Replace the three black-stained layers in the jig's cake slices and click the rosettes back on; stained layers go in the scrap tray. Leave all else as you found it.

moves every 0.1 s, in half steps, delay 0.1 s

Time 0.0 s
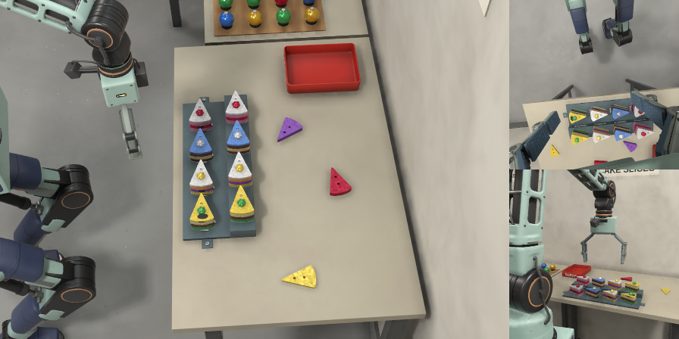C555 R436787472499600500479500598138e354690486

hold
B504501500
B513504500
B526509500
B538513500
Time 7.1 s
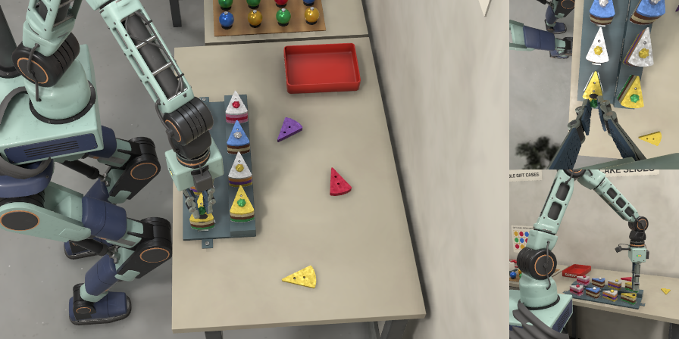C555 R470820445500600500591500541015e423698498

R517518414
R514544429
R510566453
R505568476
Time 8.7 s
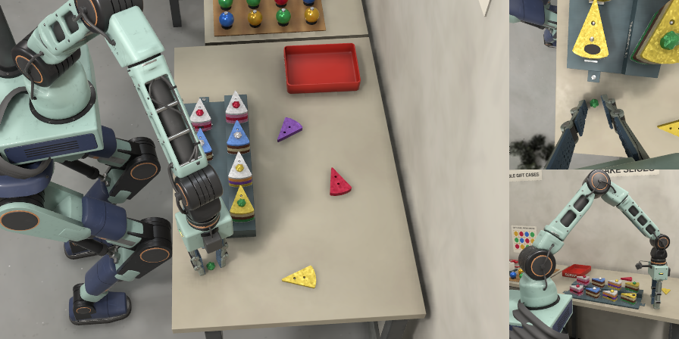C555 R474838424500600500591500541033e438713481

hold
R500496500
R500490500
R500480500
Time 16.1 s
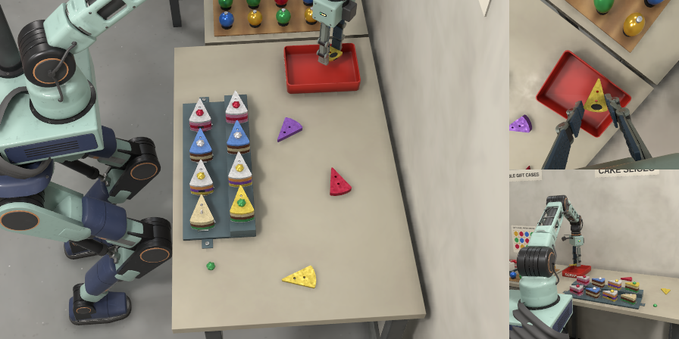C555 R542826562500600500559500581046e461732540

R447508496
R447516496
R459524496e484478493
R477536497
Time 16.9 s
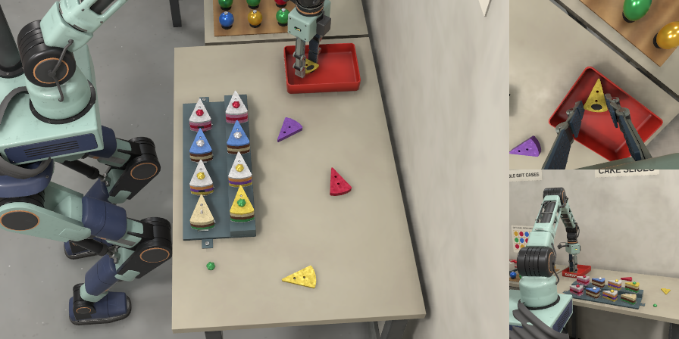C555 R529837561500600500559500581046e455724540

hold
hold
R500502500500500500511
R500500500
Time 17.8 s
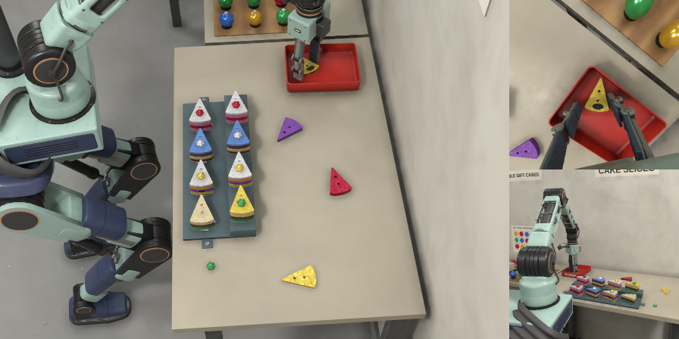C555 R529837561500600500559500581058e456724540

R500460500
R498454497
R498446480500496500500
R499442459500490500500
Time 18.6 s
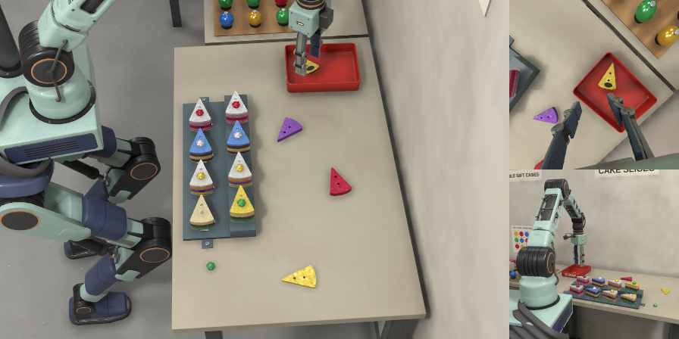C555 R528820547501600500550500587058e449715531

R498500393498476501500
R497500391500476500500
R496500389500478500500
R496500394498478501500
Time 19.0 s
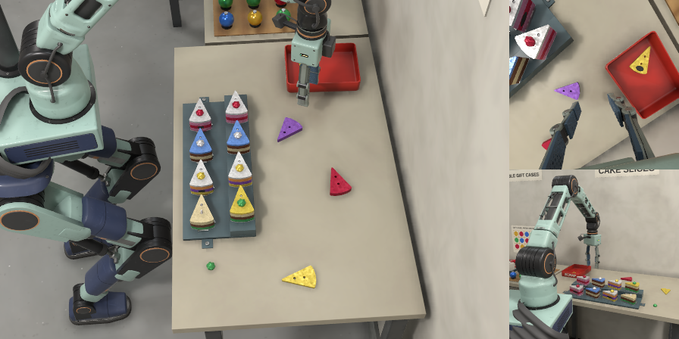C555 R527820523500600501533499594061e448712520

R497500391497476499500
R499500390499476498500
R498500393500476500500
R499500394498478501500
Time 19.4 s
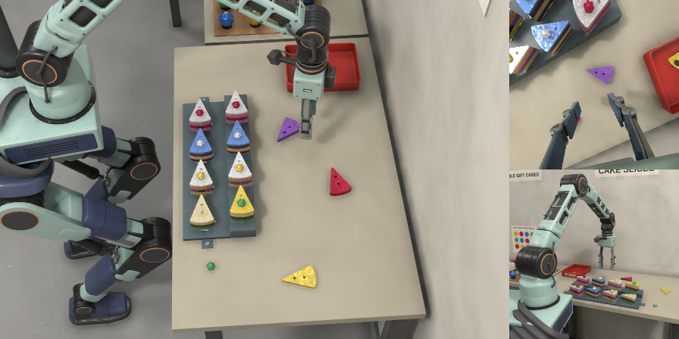C555 R527820500500600501516499599061e448712509

R497502395498478501500
R496502394498476501500
R497500391499476498500
R495500392499478498500
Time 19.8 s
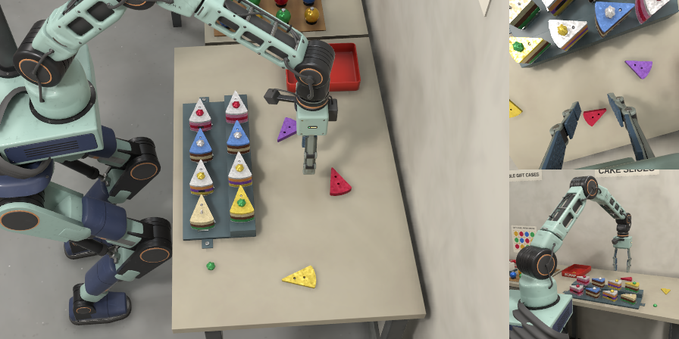C555 R526820476500600500498500600061e449715498

R495500392498478501500
R498500393498476501500
R498500393500476500500
R498500393499478498500
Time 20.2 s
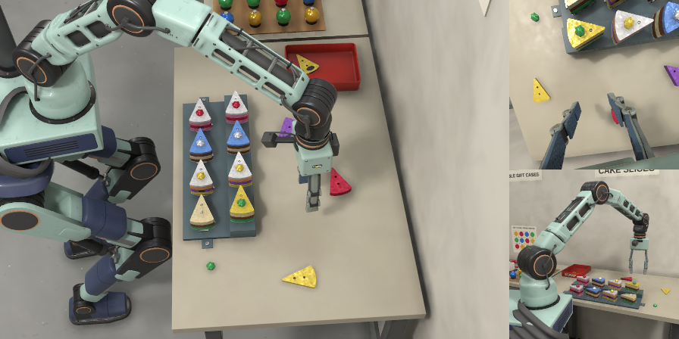C555 R525820453500600500480500598061e450720486

R498502393497478499500
R497506395498478501500
R497520400500478500500
R497532411499480498500
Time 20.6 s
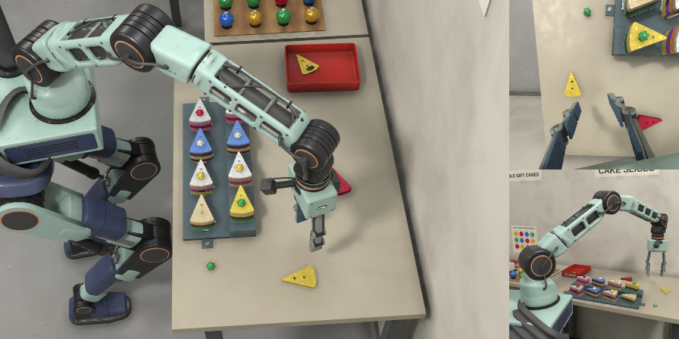C555 R524820430499600500464499593061e451731474

R499538443497488499500
R501536474497494499500
R500524493
hold
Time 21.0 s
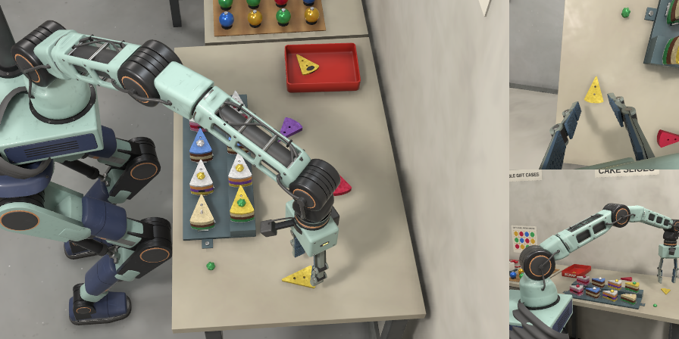C555 R523828417500600500454499589061e453742466

R500498500
hold
R500502500
R500512500
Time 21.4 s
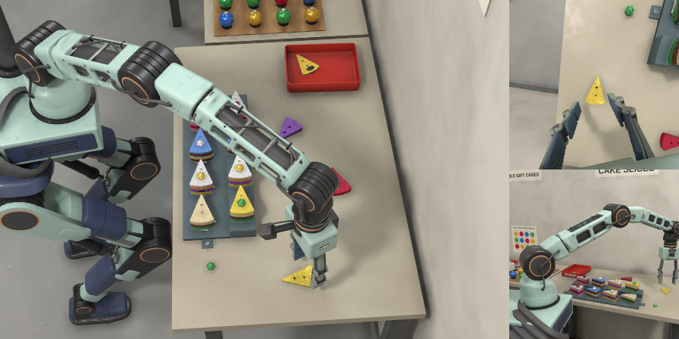C555 R523829416500600500454500589061e453742466

R502522499500502500500
R503534498
R502538499
R502534499
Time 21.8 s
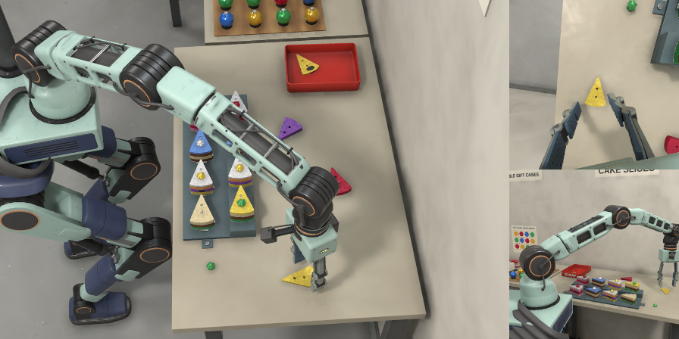C555 R524833416500600500455500589061e454744465

R500524500
R500514500
R500506500
hold
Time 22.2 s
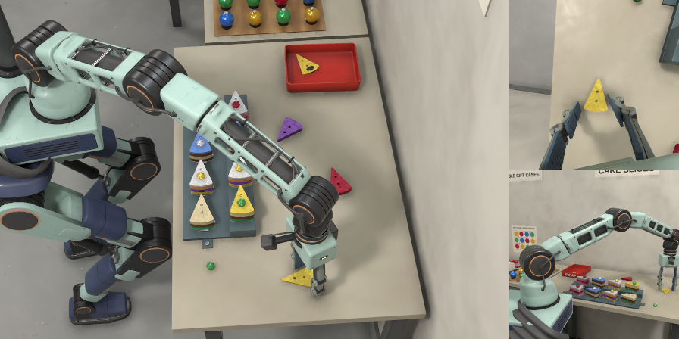C555 R524838416500600500455500589061e455746465

R500502500500500500482
hold
hold
hold
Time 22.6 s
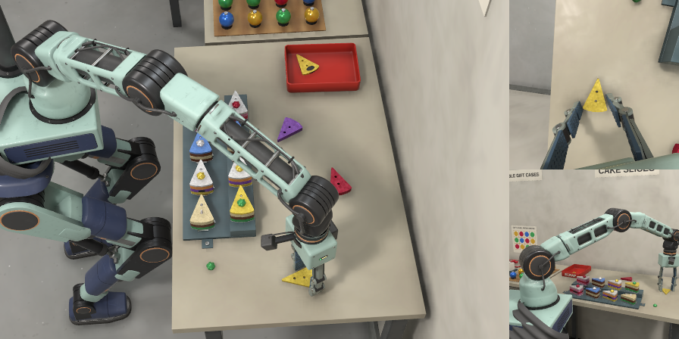C555 R524838416500600500455499589048e455746465

hold
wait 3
R501496497
R501482497
R502452499
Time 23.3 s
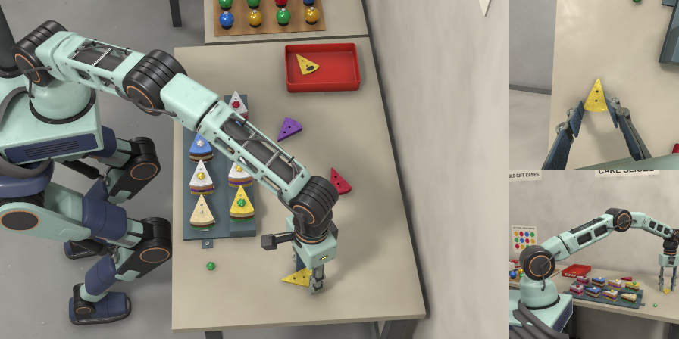C555 R524838416500600500455500589047e454746465

R498424504500502500500
R482412513500516500500
R462412522500532500500
R439436535502550499500
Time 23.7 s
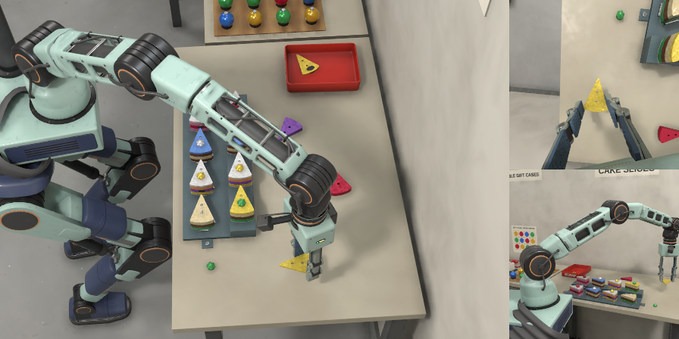C555 R521822417500600499463501593047e452738467

R421466548503564501500
R412486551501572502500
R410496552501572502500
R412502551503572501500
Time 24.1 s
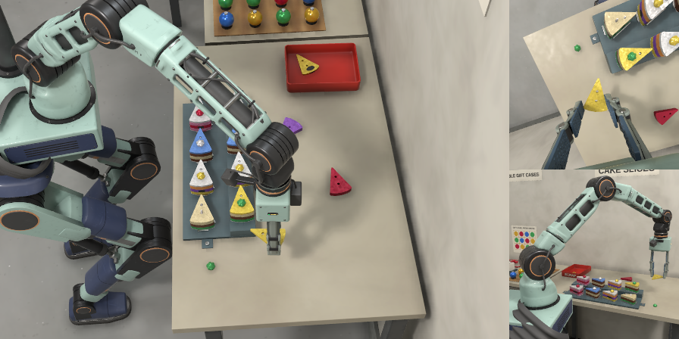C555 R504815428501600499510501599047e440717477

R410500552503574501500
R412498551501572502500
R413502553502572503500
R413508553504570502500
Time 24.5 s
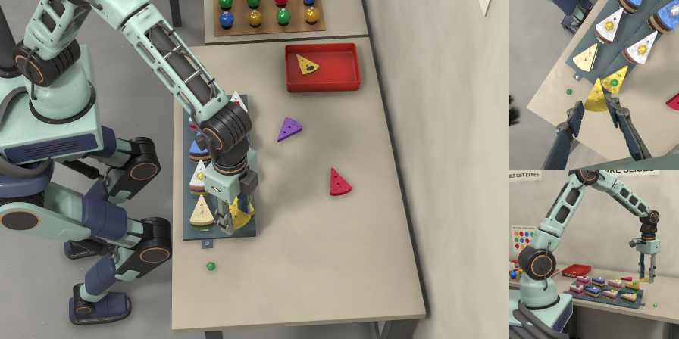C555 R485815439501600499561500579047e429703489

R417514548503568501500
R434526538501554502500
R455538526501538502500
R479536512501518502500
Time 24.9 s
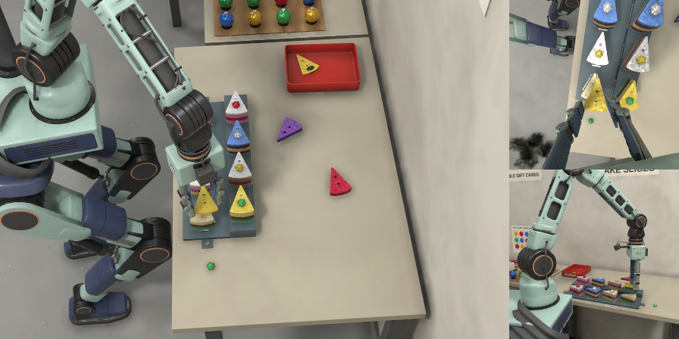C555 R469819449501600500589500545047e419697498

R493522504
R500510500
hold
hold
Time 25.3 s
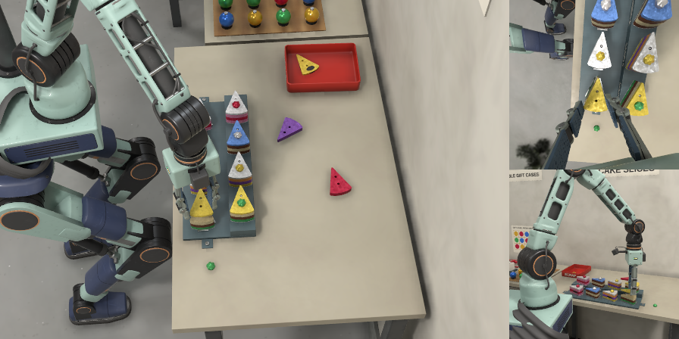C555 R468824450500600500592500540047e420697498

R500500500
hold
R500502500
R500506500500502500500
R500510500
R500514500
R500516500
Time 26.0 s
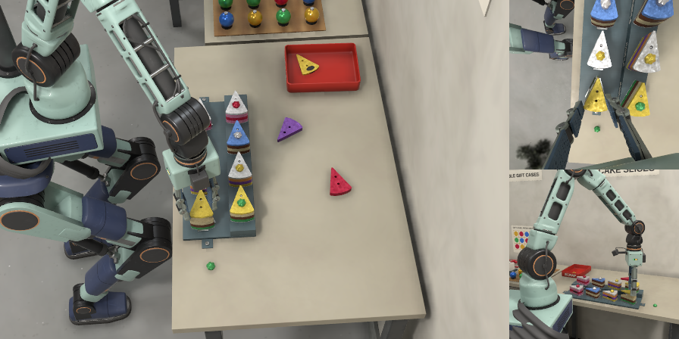C555 R468825450500600500592500539047e421698497

R500516500
R500512500e501504490
R500510500
R500506500
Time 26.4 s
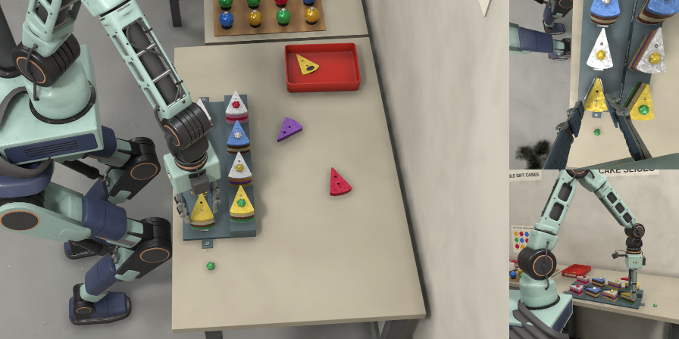C555 R468828450500600500592500540047e422698496

hold
hold
R500502500500500500514
hold
hold
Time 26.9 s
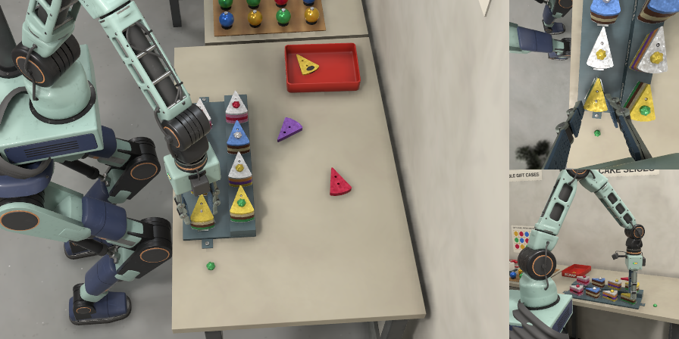C555 R468829450500600500592500539047e422699495

hold
hold
hold
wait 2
R500482500
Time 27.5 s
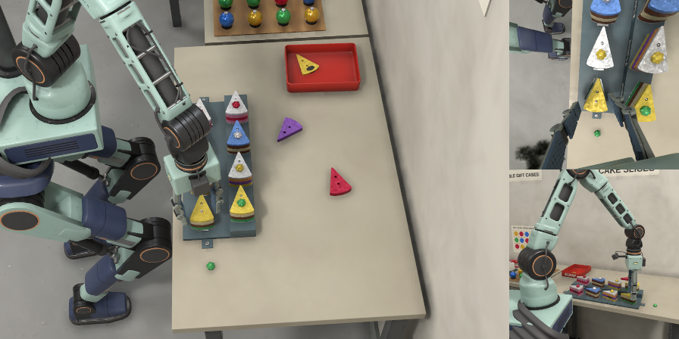C555 R468829450500600500592500540061e423699495

R502466496500500500486
R507460475
R512466449500500500472
R518478423
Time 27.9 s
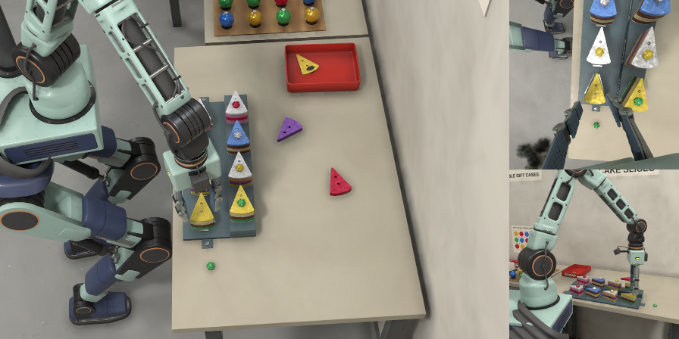C555 R469822446500600500592500540048e420698496

R522496411
R522522414
R518540427
R512544456
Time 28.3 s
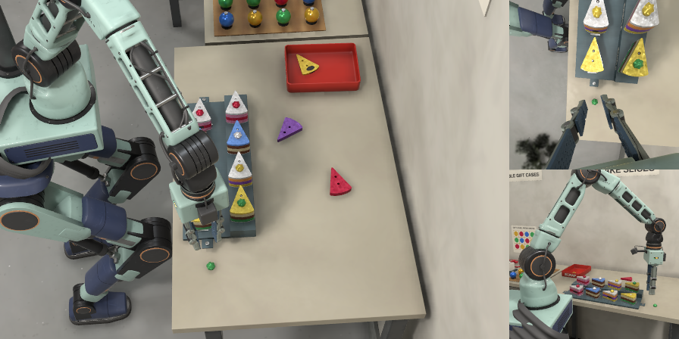C555 R473823428500600501592500539033e427703487

R506538483
R501522497
hold
hold
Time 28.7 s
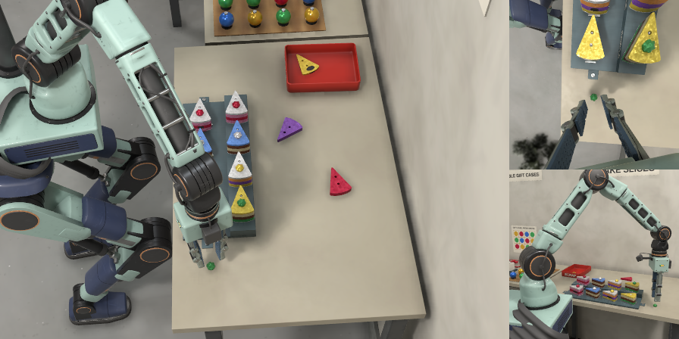C555 R474830424500600500592500540033e432709481

hold
R500510500500498500500
R500520500
R500530500
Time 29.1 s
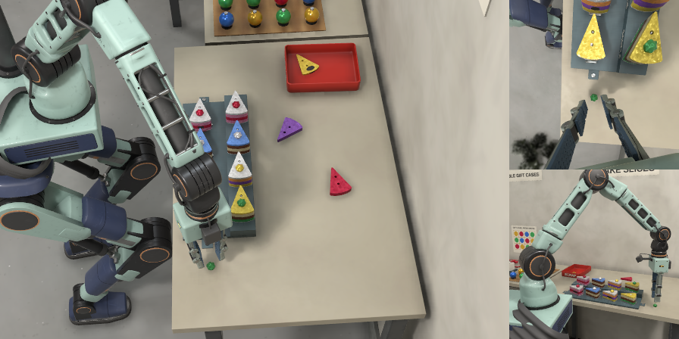C555 R474831424500600500592500540033e432709481

R500532500
R500528500
R500520500
R500512500
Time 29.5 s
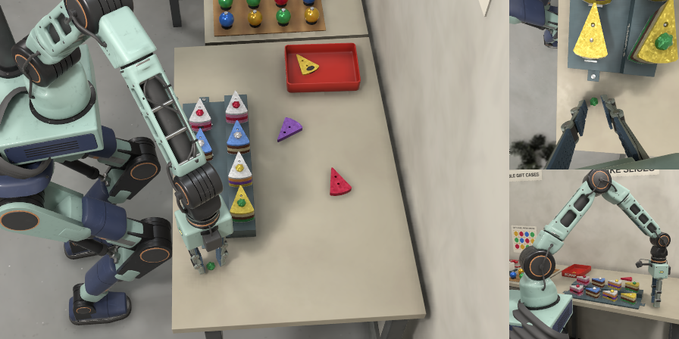C555 R474837424500600500591500540033e434711479

R500506500
hold
hold
R501500502500500500467
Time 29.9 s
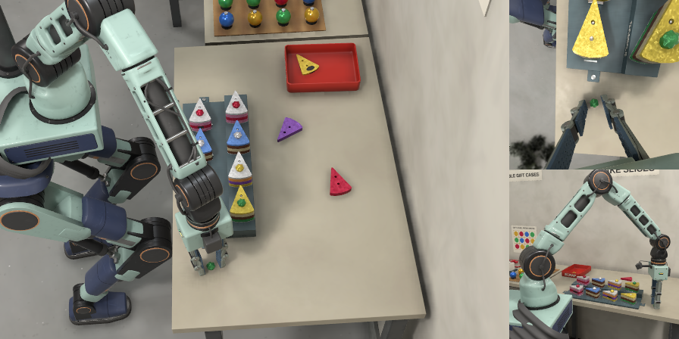C555 R474838424500600500592500540033e434712478

hold
R500500500
hold
hold
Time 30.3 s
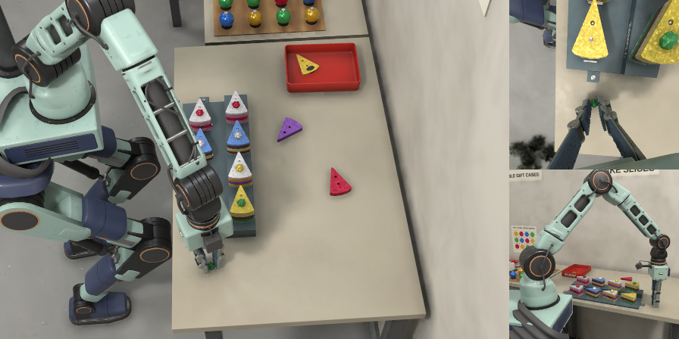C555 R474838424500600500592500540016e434712478

hold
hold
hold
R500494500
R500482500
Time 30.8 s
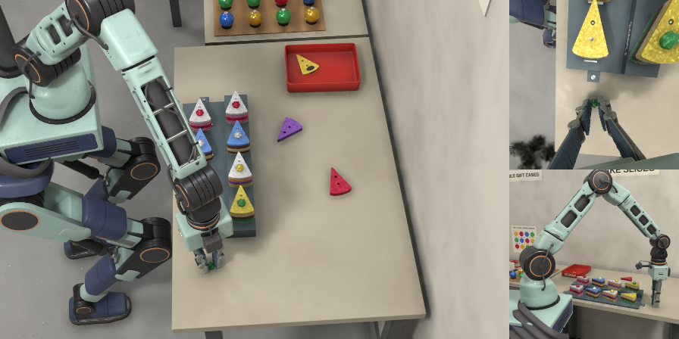C555 R474838424500600500592500540015e434712478

R499454503
R499430510
R494422534
R487432565
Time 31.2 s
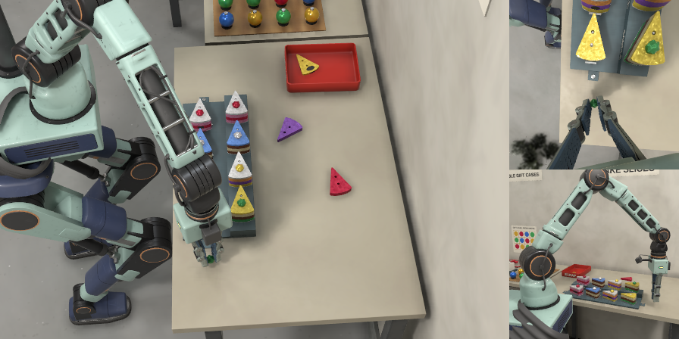C555 R474829425501600500592499540015e431708482

R482460589
R480486597
R484506583
R487514565
